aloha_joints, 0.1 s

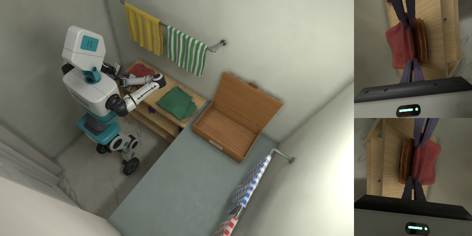R joints 96 15 -115 128 -143 82 33, 429 -2 896, 67 15 -73, 74 -1 67, 7. L joints 81 50 -105 140 25 -73 8, 435 121 896, 66 -20 -73, -74 1 -67, 7. Torso joints 354. Base. Camera -361 -921 2303, 43 27 -86, 60 -80 5
[1.418, 0.875, -1.839, 2.447, 0.440, -1.282, 0.142, 0.05, 1.670, 0.254, -2.007, 2.237, -2.500, 1.425, 0.584, 0.05, 0.354, 0.000, 0.000, 0.000]

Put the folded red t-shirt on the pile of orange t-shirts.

[1.420, 0.871, -1.832, 2.450, 0.463, -1.289, 0.146, 0.04, 1.672, 0.263, -2.004, 2.239, -2.485, 1.412, 0.572, 0.05, 0.354, 0.000, 0.000, 0.000]
